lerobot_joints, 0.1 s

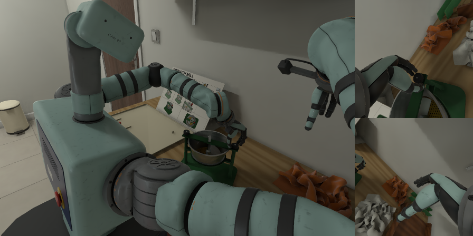R joints 80 99 -31 112 130 -109 74, 441 -347 397, 0 0 -100, 100 0 0, 81, tips 13 -10 103, 18 89 104, 3 89 105. L joints 106 21 -80 91 87 -90 110, 489 -127 175, 0 0 -100, -96 26 0, 33, tips 13 -16 105, 18 -63 106, 3 -62 105. Torso joints 231. Base. Camera -69 -441 629, 57 65 -50, 75 -66 0
{"right_j1.pos": 80.2, "right_j2.pos": 98.7, "right_j3.pos": -31.5, "right_j4.pos": 111.6, "right_j5.pos": 130.4, "right_j6.pos": -109.2, "right_j7.pos": 73.8, "right_grip.pos": 100, "right_thumb_x.pos": 12.6, "right_thumb_y.pos": -10.3, "right_thumb_z.pos": 103.3, "right_index_x.pos": 17.8, "right_index_y.pos": 89.0, "right_index_z.pos": 104.3, "right_middle_x.pos": 3.4, "right_middle_y.pos": 89.5, "right_middle_z.pos": 105.3, "left_j1.pos": 105.6, "left_j2.pos": 20.6, "left_j3.pos": -80.2, "left_j4.pos": 90.7, "left_j5.pos": 87.4, "left_j6.pos": -90.4, "left_j7.pos": 109.7, "left_grip.pos": 41, "left_thumb_x.pos": 12.9, "left_thumb_y.pos": -16.5, "left_thumb_z.pos": 104.7, "left_index_x.pos": 17.7, "left_index_y.pos": -62.6, "left_index_z.pos": 105.6, "left_middle_x.pos": 3.4, "left_middle_y.pos": -61.9, "left_middle_z.pos": 105.1, "t1.pos": 230.8, "forward.pos": 0.0, "left.pos": 0.0, "turn_left.pos": 0.0}

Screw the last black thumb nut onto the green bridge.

{"right_j1.pos": 80.3, "right_j2.pos": 98.7, "right_j3.pos": -31.5, "right_j4.pos": 111.6, "right_j5.pos": 130.4, "right_j6.pos": -109.3, "right_j7.pos": 73.9, "right_grip.pos": 100, "right_thumb_x.pos": 12.6, "right_thumb_y.pos": -10.2, "right_thumb_z.pos": 103.3, "right_index_x.pos": 17.8, "right_index_y.pos": 89.0, "right_index_z.pos": 104.3, "right_middle_x.pos": 3.4, "right_middle_y.pos": 89.4, "right_middle_z.pos": 105.3, "left_j1.pos": 105.4, "left_j2.pos": 20.6, "left_j3.pos": -80.2, "left_j4.pos": 90.7, "left_j5.pos": 87.3, "left_j6.pos": -90.3, "left_j7.pos": 109.5, "left_grip.pos": 29, "left_thumb_x.pos": 12.9, "left_thumb_y.pos": -22.5, "left_thumb_z.pos": 104.7, "left_index_x.pos": 17.7, "left_index_y.pos": -56.5, "left_index_z.pos": 105.6, "left_middle_x.pos": 3.4, "left_middle_y.pos": -56.9, "left_middle_z.pos": 105.1, "t1.pos": 230.8, "forward.pos": 0.0, "left.pos": -0.1, "turn_left.pos": 0.0}
